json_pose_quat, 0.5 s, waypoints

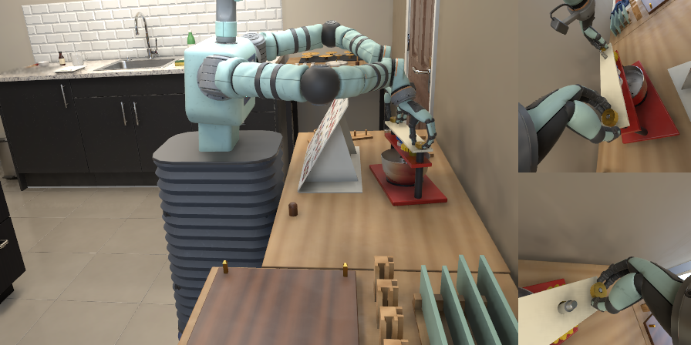R 586 -217 175, 0 0 -100, 66 -75 0, 23, tips 11 21 104, 21 57 105, 5 57 105. L 542 37 173, 0 1 -100, -56 83 1, 34, tips 13 -16 104, 20 -63 106, 6 -64 105. Base. Camera 391 -1502 605, -17 91 -36, 98 16 -7
{"right": {"position": [0.586, -0.217, 0.175], "rotation": [0.000, -0.936, -0.353, 0.000], "gripper": 0.023, "thumb": [0.011, 0.021, 0.104], "index": [0.021, 0.057, 0.105], "middle": [0.005, 0.057, 0.105]}, "left": {"position": [0.542, 0.037, 0.173], "rotation": [0.001, 0.294, -0.956, -0.003], "gripper": 0.034, "thumb": [0.013, -0.016, 0.104], "index": [0.020, -0.063, 0.106], "middle": [0.006, -0.064, 0.105]}, "base": [0.000, 0.000, 0.000]}

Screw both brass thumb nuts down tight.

{"right": {"position": [0.585, -0.217, 0.175], "rotation": [0.000, -0.786, -0.618, 0.002], "gripper": 0.035, "thumb": [0.013, 0.016, 0.104], "index": [0.020, 0.064, 0.105], "middle": [0.005, 0.064, 0.105]}, "left": {"position": [0.542, 0.036, 0.174], "gripper": 0.035}, "base": [0.000, 0.000, 0.001]}
